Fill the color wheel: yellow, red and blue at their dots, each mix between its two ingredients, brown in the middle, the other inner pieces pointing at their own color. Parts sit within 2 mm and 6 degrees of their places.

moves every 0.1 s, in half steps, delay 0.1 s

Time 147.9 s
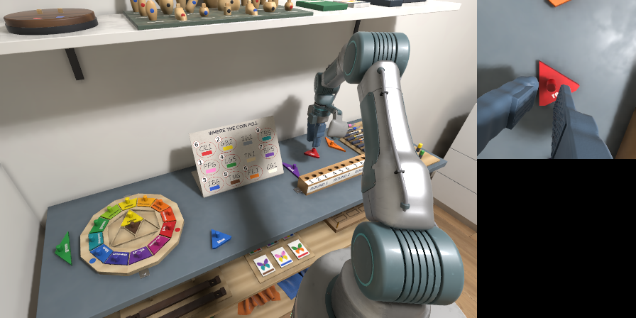C536 R580650479501600497531497405022e573541398

R502532498
R500516498
R500502498
hold
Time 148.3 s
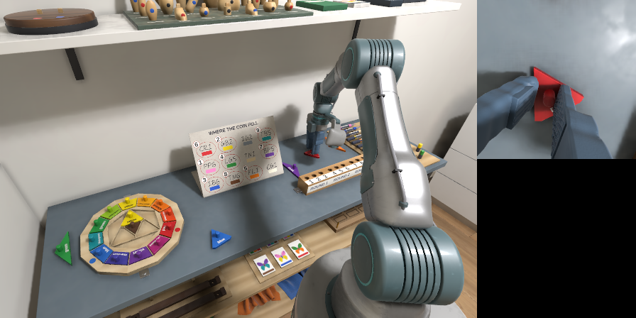C536 R581658479501600496531496405022e574544400

hold
R500498498500500500487
hold
hold
hold
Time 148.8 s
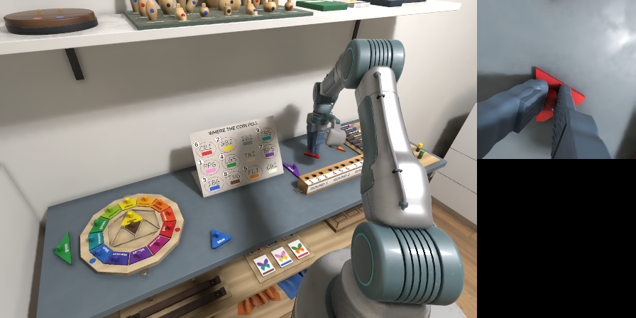C536 R581658479501600497531496405011e574544400

hold
R500498496
R500486496
R498464496
R487444481502504500500
R468440456500510500500
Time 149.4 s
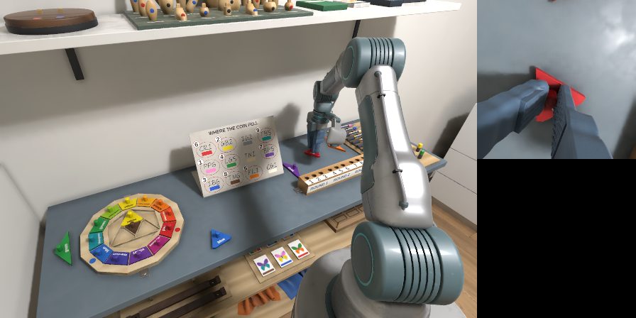C536 R581655479501600497531496405011e573542399

R447444429500516500500
R432450413500520500500
R423456404500522500500
R417464404498522500500
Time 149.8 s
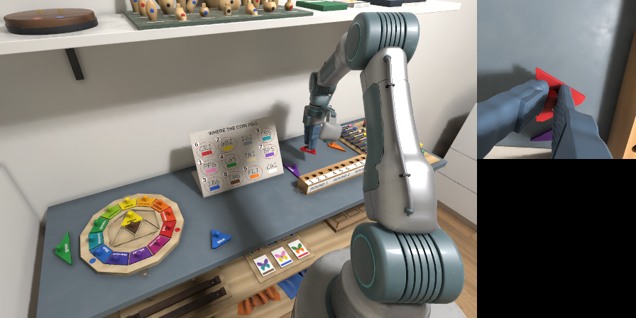C536 R571644466501600497521497402011e568528388

R408472407498522500500
R402482411498522500500
R396490419498522502500
R390494424498524502500
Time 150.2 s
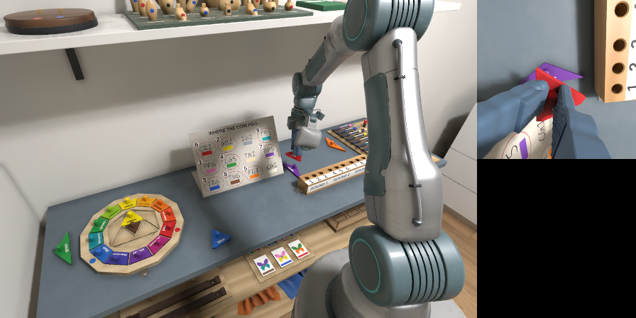C536 R549639444501600497503497400011e558514371

R385498430498524502500
R383500432498524502500
R385502434498524502500
R385502434500524502500
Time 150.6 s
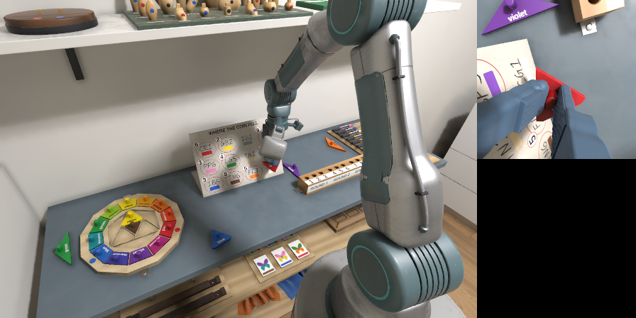C536 R525639430500600497485497401011e548511364

R383502434500524502500
R381502434500524502500
R381504436500524502500
R383504436500524502500
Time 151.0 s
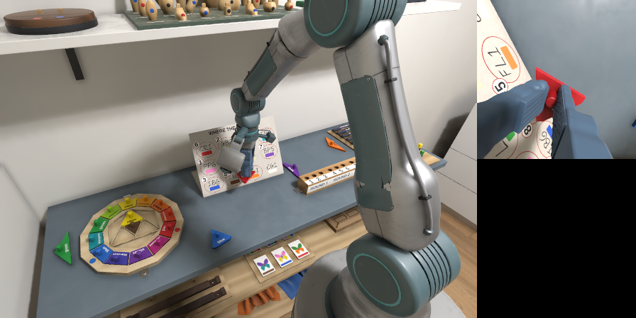C536 R501639416500600497468497405011e537511358

R383504436498524502500
R383504434498522502500
R381504436500522502500
R383504436500524502500
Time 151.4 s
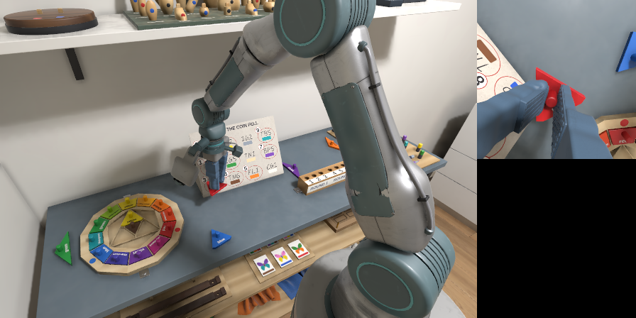C536 R477641403500600497452497412011e525514353

R383506436500524504500
R383508436500524504500
R385512438500524502500
R393518441500524502500
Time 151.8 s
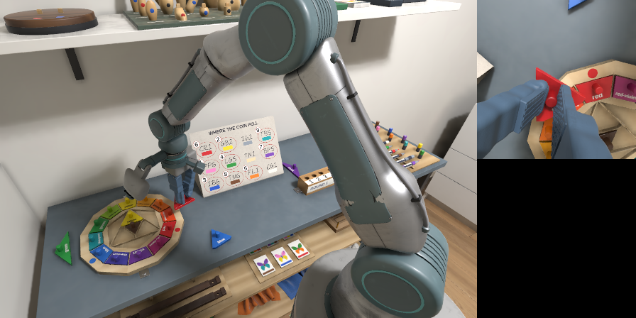C536 R455642391499600498439497421011e516517350

R406524449500522502500
R426530460500518502500
R451534474500512502500
R477534487
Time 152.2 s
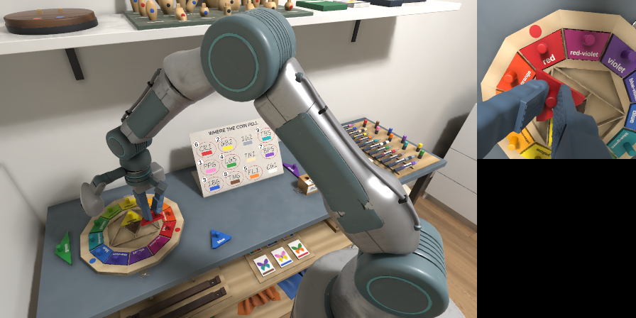C536 R434648380499600498426498432011e502527346

R496522498
R502510502
hold
R502498500500500502500
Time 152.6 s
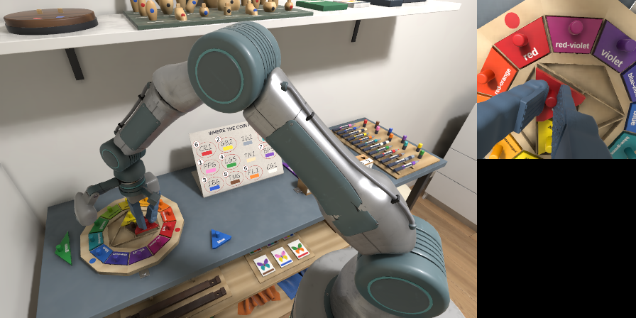C536 R433652379498600498426498433011e500529347

hold
hold
R500502498
R500506498498500502500
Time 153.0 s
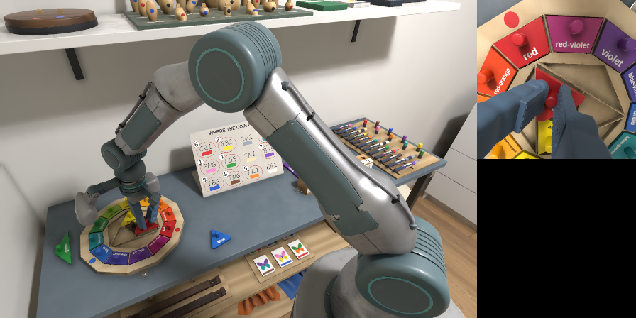C536 R433653379498600498426497433011e500529347

R502510498
R504512500
R502512500
R502508500
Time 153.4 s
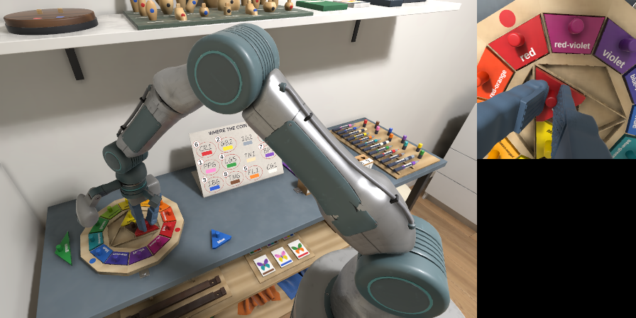C536 R432655379497600497426496433011e500529347

R500508500
hold
hold
R500500498500500500511
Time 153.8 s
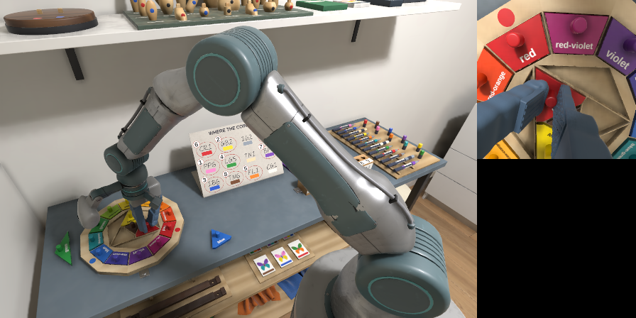C536 R432656379497600497426496433011e499530348

hold
hold
hold
R502496498
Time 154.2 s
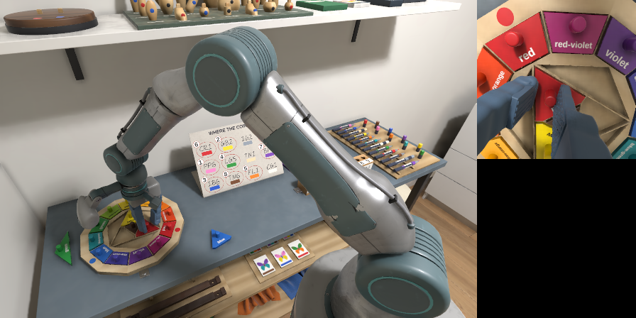C536 R432656379497600497425496433022e499530348

R502476498
R506454498
R532444496
R563452491500502500500
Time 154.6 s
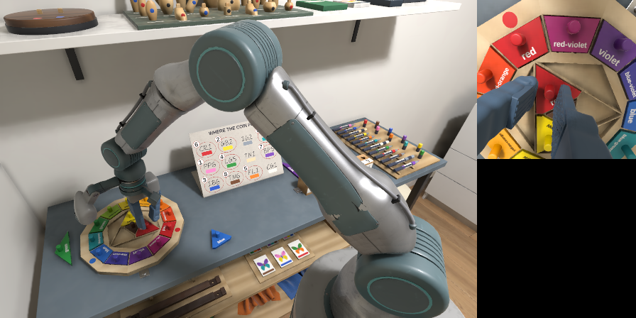C536 R434649378497600497426496433022e503526346

R589468488500504500500
R603484487500504500500
R611494487500504498500
R611496487500504498500
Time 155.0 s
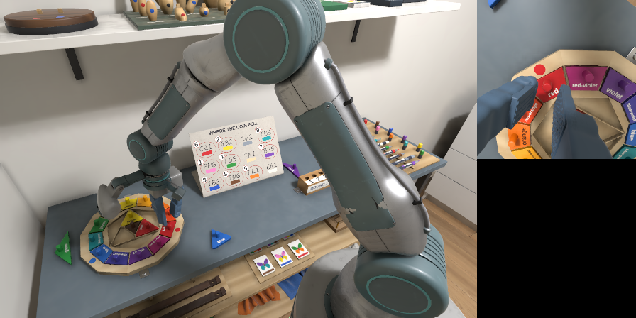C536 R452645376496600498424496435022e513517344

R611498485500504498500
R609500485
R595506489500502498500
R577510490500502498500
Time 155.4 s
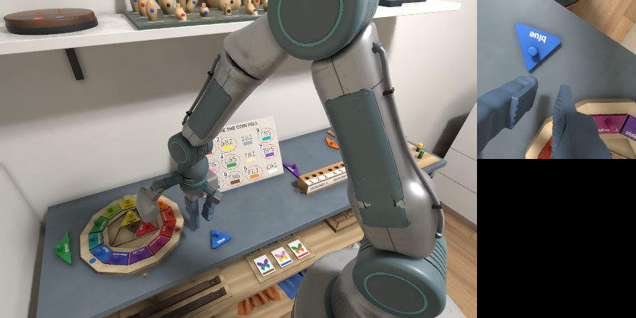C536 R475646373496600498423496437022e526509341

R550516492
R530518495500502498500
R514514499
hold
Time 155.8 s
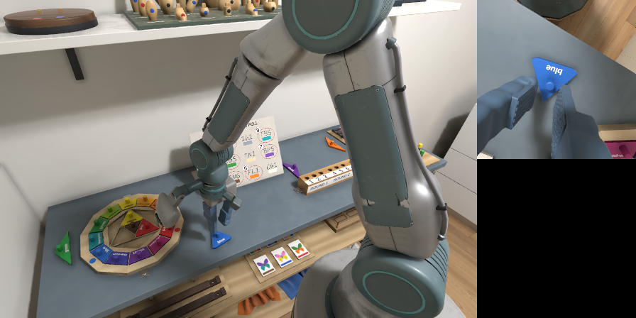C536 R484649373497600498422496438022e530507341

hold
R502496498
hold
hold
hold
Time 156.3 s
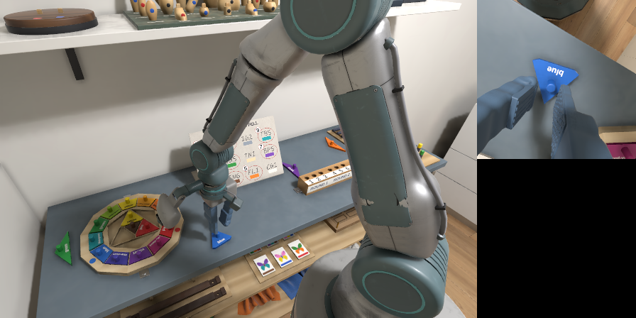C536 R484650373498600498421497438022e530507341

R504498500
hold
hold
hold
R500520498
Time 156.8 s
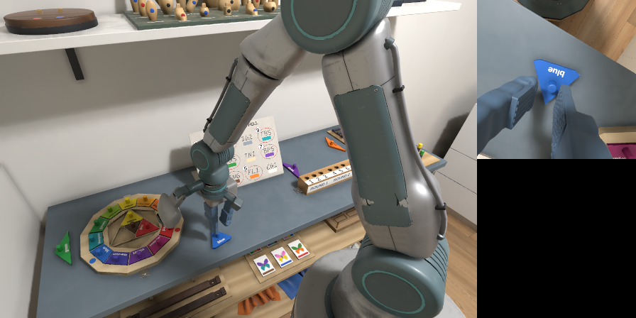C536 R484650373498600498421497438022e530507341

R498538496
R498544496
R500534498
R502518498
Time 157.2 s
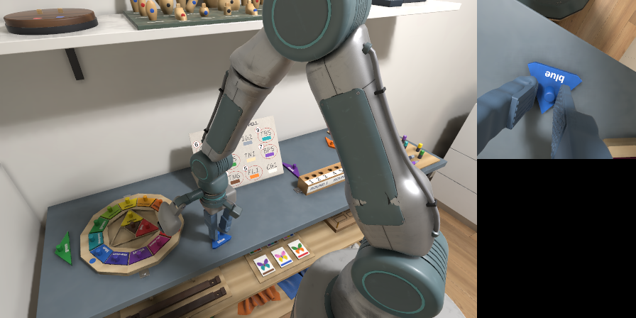C536 R484658372498600498421497438022e524511345

hold
hold
R502500498500500500487
hold
hold
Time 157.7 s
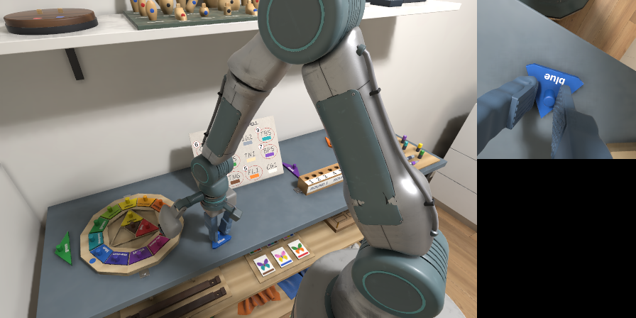C536 R484658372497600498421497438022e524512345

hold
hold
hold
R502496498500500500497
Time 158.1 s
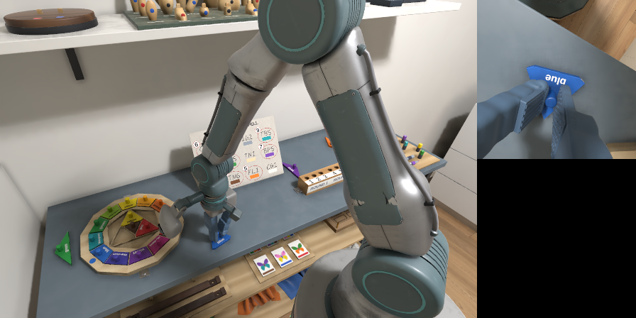C536 R484658372497600498421497438011e524512345

R502476498
R498454500500496500500
R478438499500478500500
R452440500500456500500
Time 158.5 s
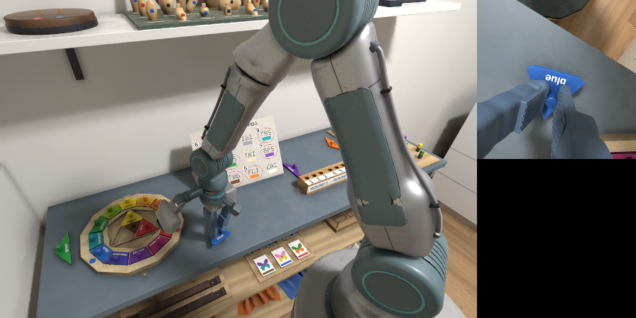C536 R482651372497600498426497433011e528508342

R428458498500440500500
R414478498500432500500
R412492498498428500500
R416496498498428500500
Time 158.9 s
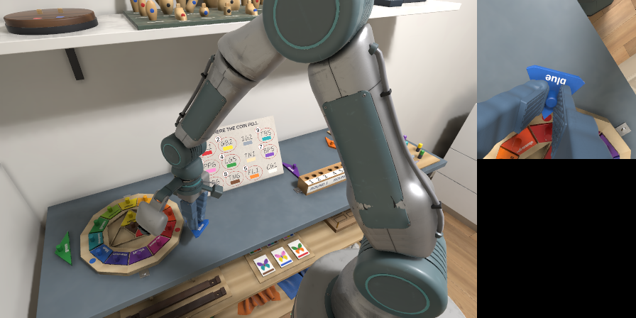C536 R467645372499600497459497409011e524509340

R422498498500428500500
R424498496500428502500
R424498496498430502500
R422498498498430502500
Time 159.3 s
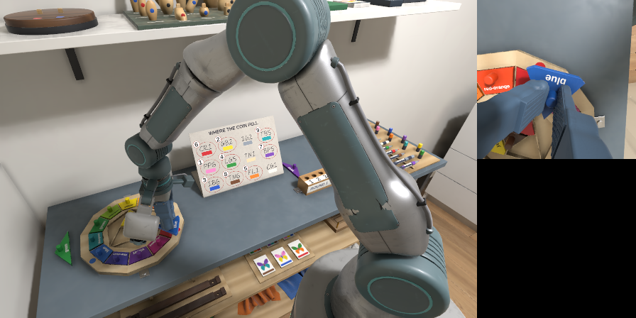C536 R448645371501600497518496402011e511517341

R420498500500428502500
R418498498500428502500
R416500498500432502500
R418506498500438500500
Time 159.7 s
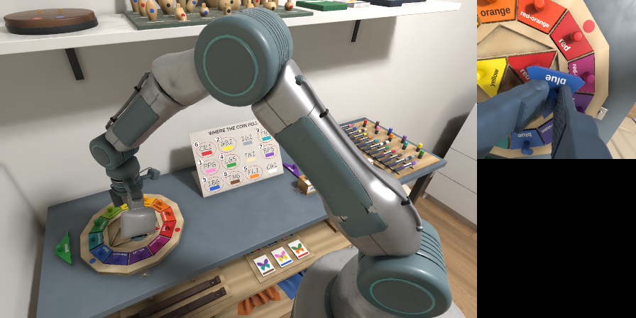C536 R433645371502600497560496420011e503524342

R428516500500448500500
R442526499500460502500
R468530500500478504500
R492528500
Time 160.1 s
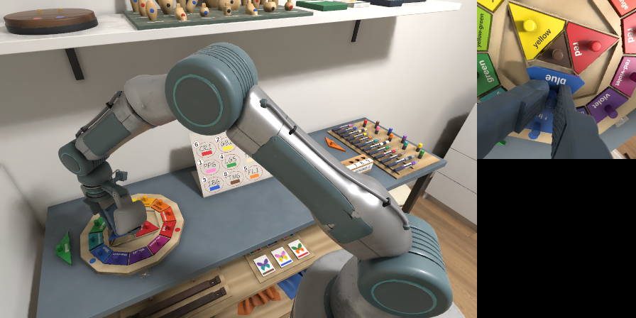C536 R418649370504600498584496446011e493535342

R504514500502500502500
R504504500
hold
hold
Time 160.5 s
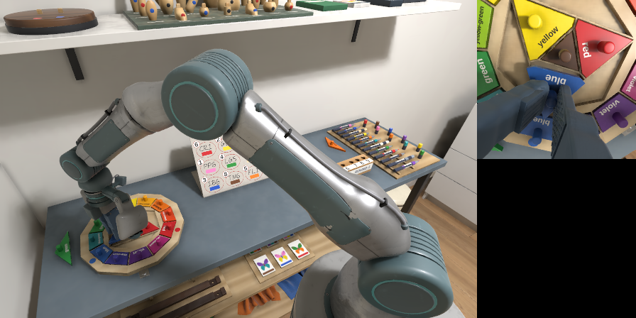C536 R418653370503600499585497447011e491537342

R504502500500506500500
R504506500500510500500
R504510500500508500500
R504512500
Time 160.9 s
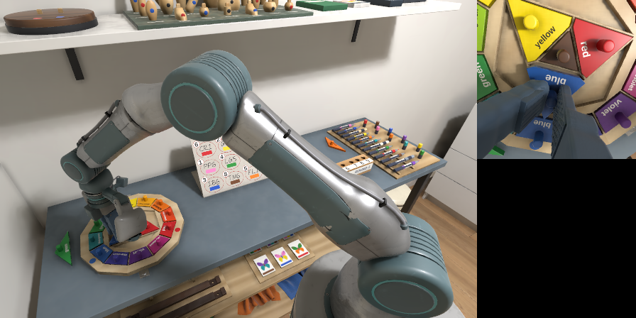C536 R418654370503600498582497443011e490538343

R504510500
R502506500
R502502500
hold
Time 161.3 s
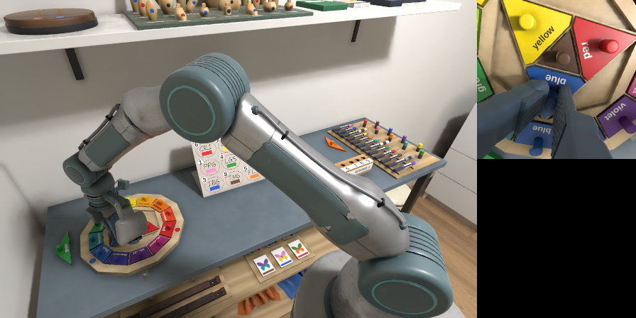C536 R418656370503600498582497442011e490539343

hold
R502500500500500500511
hold
hold
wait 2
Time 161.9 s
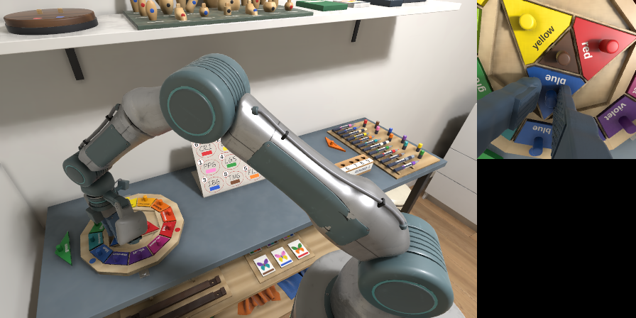C536 R418656370503600498582496443022e490539343

hold
R504488500
R504464498
R520446507
R549444524
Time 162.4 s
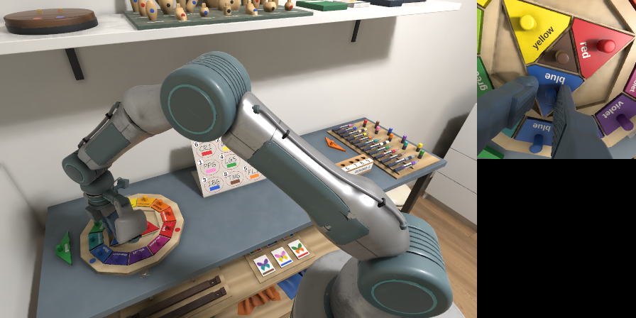C536 R418654370503600498582496442022e491537343

R580454544
R601462555
R611470560498498500500
R615478562
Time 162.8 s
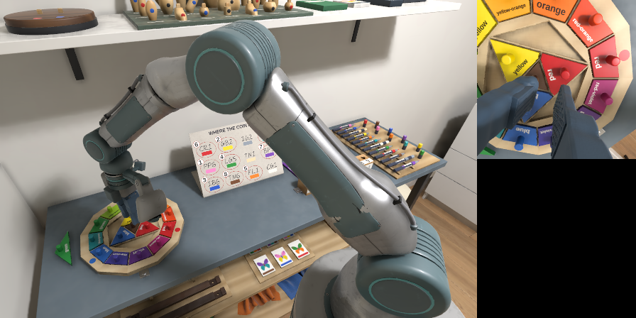C536 R432644378502600498582497443022e502526345

R617484562
R617486562
R617488562502498498500
R617490564
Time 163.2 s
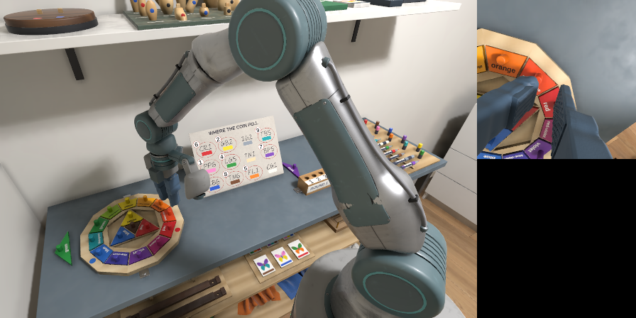C536 R456640392502600498582497443022e516517350

R617492564
R617492564500500498500
R615492562
R615492562500498498500
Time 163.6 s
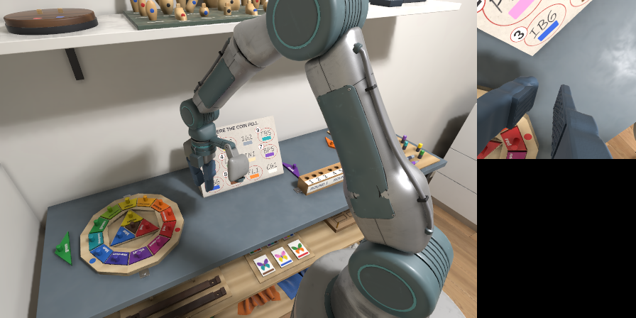C536 R481639405502600498583497444022e529513354

R617492562
R617494564
R615494564
R615494564
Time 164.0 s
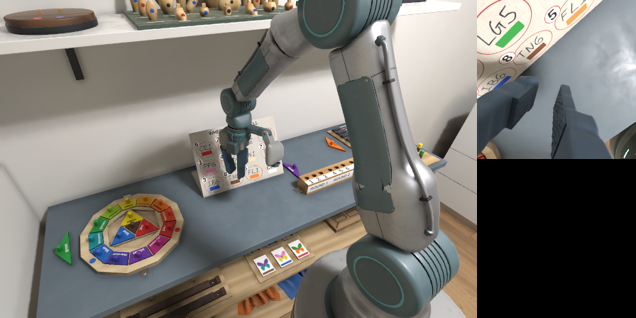C536 R508638421502600498583497445022e543511360

R615494564502498498500
R615494564
R615494566
R613496568
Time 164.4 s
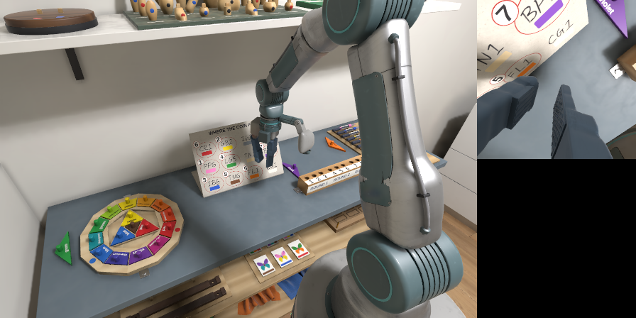C536 R529637433502600498584497446022e550511365

R611498572
R608500575500498498500
R604504579
R602506581
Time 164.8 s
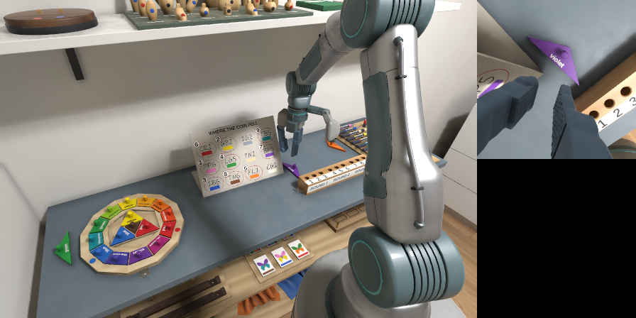C536 R555637450502600497584497446022e562518376

R602508583
R600510585
R598514585
R598516585
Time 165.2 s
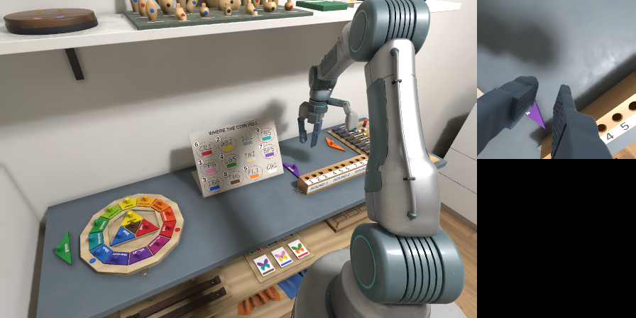C536 R576639468502600497584497447022e572529389

R596518583502498498500
R590522579
R577526570
R563528557
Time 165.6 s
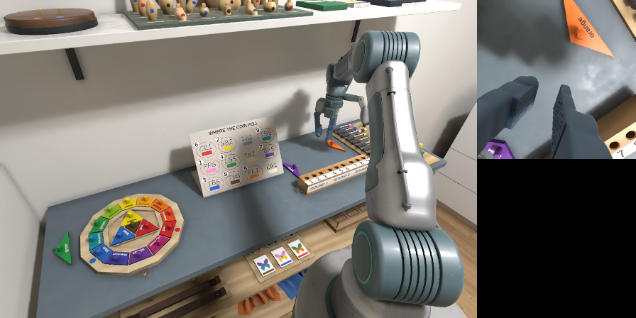C536 R596644485502600497585496447022e581547401

R548526542
R533520528
R517512515
R508504504
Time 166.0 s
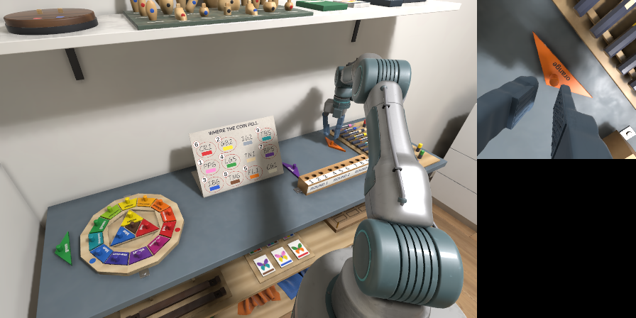C536 R604649493503600497585496447022e585557405

hold
hold
hold
hold
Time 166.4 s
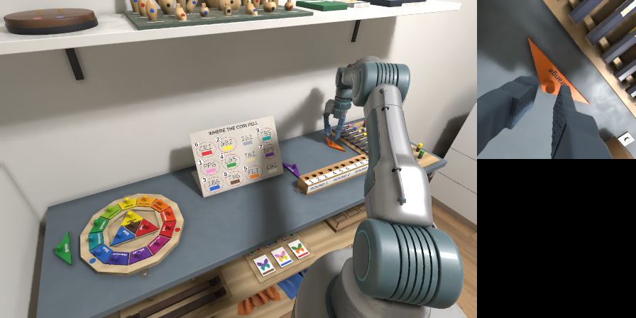C536 R605649494503600498585496447022e585558406

hold
R496496496
hold
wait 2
R502508496
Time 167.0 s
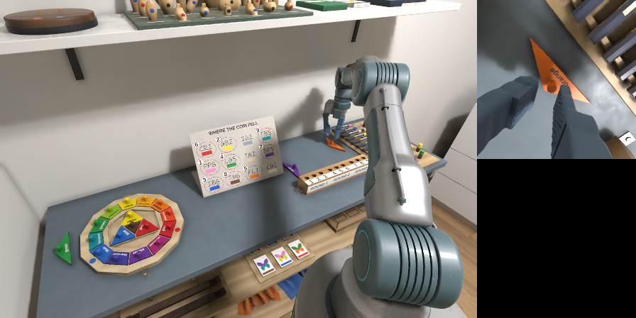C536 R605649494503600498585496447022e585558406

R504522496
R504532496
R502532496
R500526496
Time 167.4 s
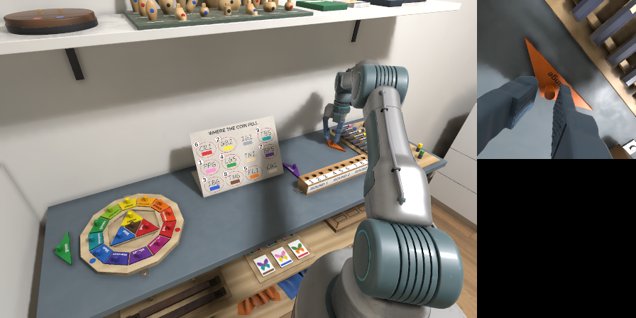C536 R605655494503600498585496447022e585560406

R500516496
hold
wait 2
R500498498500500500487
hold
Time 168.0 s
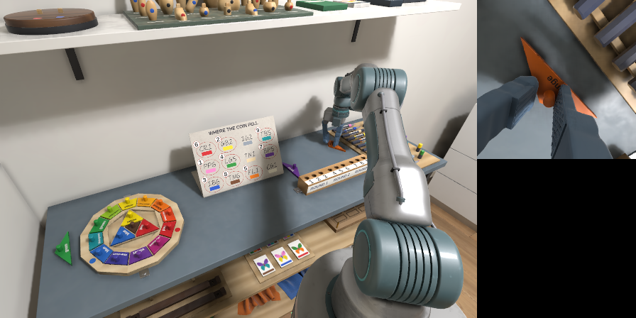C536 R605658494503600498585496447022e586562407

hold
hold
hold
hold
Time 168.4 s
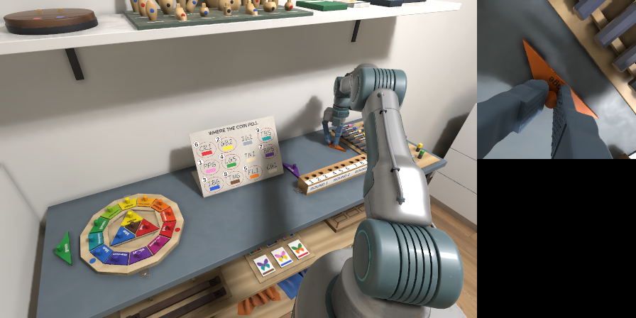C536 R605658494503600498585496447011e586562407

R500486496
R498464496
R485444485502508500500
R460440464502524500500
R435446441500536500500
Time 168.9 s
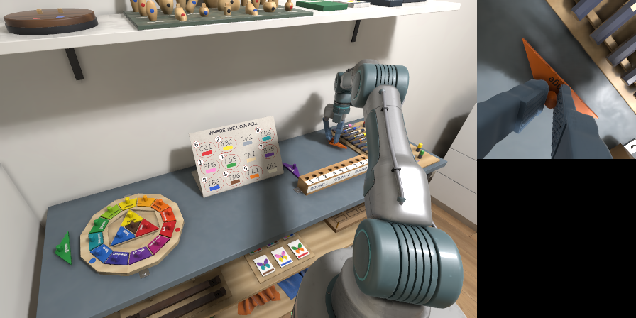C536 R604652493503600498584497446011e585557405

R419452428500544500500
R410460419500548500500
R406466415498548500500
R402472415498548502500
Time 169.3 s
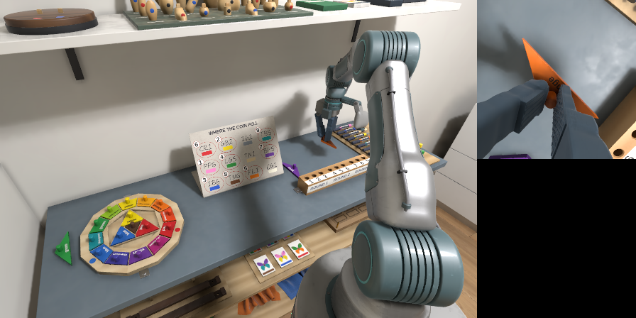C536 R588643479503600499563497423011e576537395

R402478415498548502500
R402480415498546502500
R400482417498546502500
R398482419500546500500
